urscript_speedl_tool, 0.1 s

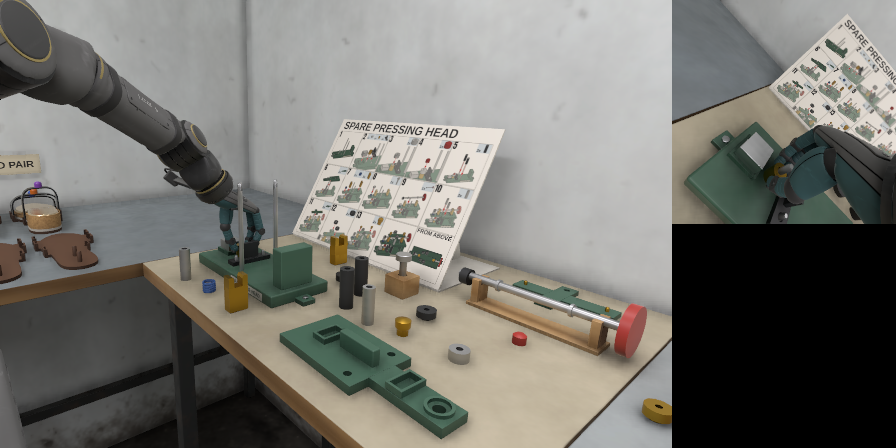R -169 255 797, 0 100 2, 76 -1 65, 13, tips 13 27 104, 17 53 105, 4 52 105. Base. Camera 1117, 1 25 97, 100 -3 0

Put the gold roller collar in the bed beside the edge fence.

speedl(in_tool([0.000, 0.000, 0.000, 0.00, 0.00, 0.00]), a=5)
rq_move(255)
set_thumb([0.000, 0.000, 0.000])
set_index([0.000, 0.000, 0.000])
set_middle([0.000, 0.000, 0.000])
set_base([0.000, 0.000, 0.00])
